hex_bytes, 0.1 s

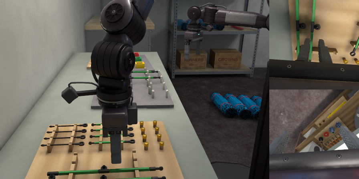R 295 331 1404, 0 100 0, -63 0 -78, 110. L -40 338 516, 0 100 0, -7 0 100, 18. Base. Camera 412, 0 35 94, 100 0 0

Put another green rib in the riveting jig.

8008008008008008000007FE7F682B800800800D6A800800800
